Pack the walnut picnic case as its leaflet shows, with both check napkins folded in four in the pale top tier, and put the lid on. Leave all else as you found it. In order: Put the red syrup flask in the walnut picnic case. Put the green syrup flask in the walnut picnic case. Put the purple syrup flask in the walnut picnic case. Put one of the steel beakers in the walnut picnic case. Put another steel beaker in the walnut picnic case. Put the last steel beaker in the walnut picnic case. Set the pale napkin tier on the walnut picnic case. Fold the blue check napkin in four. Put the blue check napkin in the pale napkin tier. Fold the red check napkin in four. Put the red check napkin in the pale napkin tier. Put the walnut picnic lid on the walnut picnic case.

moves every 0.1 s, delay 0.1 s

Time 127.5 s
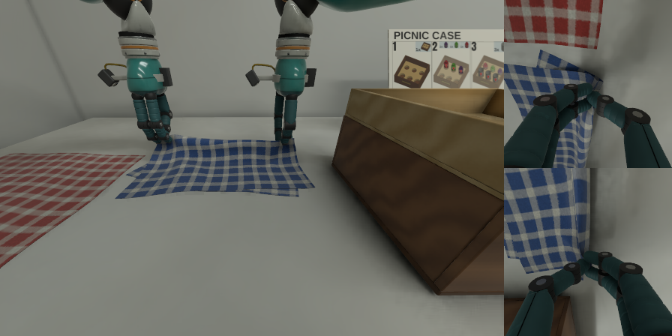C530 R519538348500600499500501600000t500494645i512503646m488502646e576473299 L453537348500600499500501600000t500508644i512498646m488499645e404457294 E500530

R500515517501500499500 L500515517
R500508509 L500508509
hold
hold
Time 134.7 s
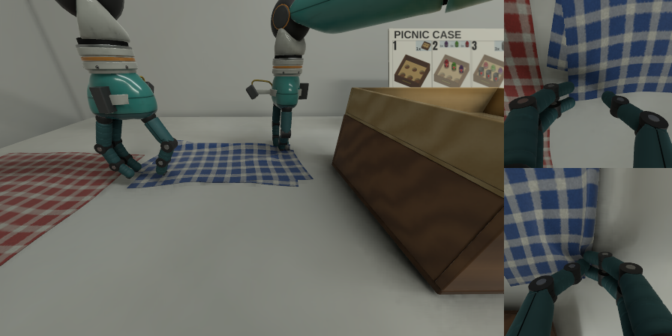C530 R519543355501600499500501600000t500494645i512503646m488502646e569476300 L454541321500600500600500494034t500527645i512475646m488476646e393457287 E500530

L500509499t500497500i500502500m500503500
L500505500t500502501i500499501m500499501
Lm500496501
Lt500504501m500496501
Lt500504501m500495501
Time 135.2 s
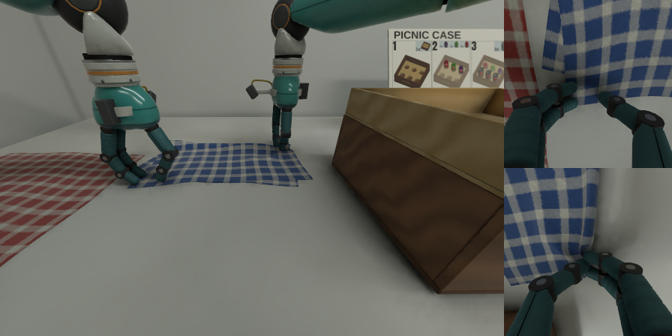C530 R519543355501600500500500600000t500494645i512503646m488502646e569476300 L454544321500600500600500494026t500522645i512478646m488479646e393459287 E500530

Lt500505501i500497501m500495501
Lm500495501
L499503500t500505501i500496501m500495501
L499504500m500495501
hold
Lt500504502m500494502
Li500496502
Lt500505502i500495502
hold
Lt500498501i500502501m500501501
L499504500t500496500i500504500m500504500
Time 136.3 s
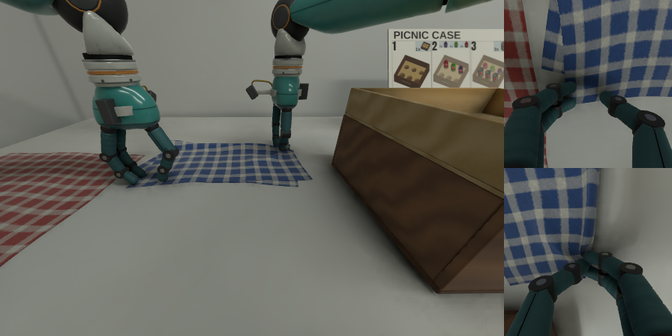C530 R519543355501600500500500600000t500494645i512503646m488502646e569476300 L454544321500600500600500494030t500524646i512477647m488477646e393459287 E500530

Lt500495500i500505500m500505500
L499504500t500494500i500506500m500505500
Lt500495500i500505500m500505500
Lt500495500i500505500m500505500
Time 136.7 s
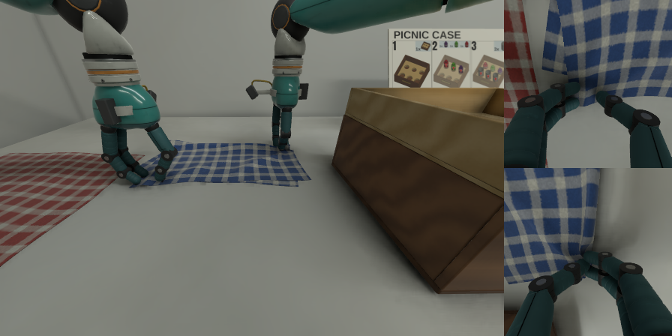C530 R519543355501600500500500600000t500494645i512503646m488502646e569476300 L455544321500600500600500494019t500518646i512483647m488482646e393459287 E500530

Lt500495500i500505500m500505500
Lt500495500i500505500m500504500
Lt500496500i500505500m500504500
L499504499t500496500i500505500m500504500
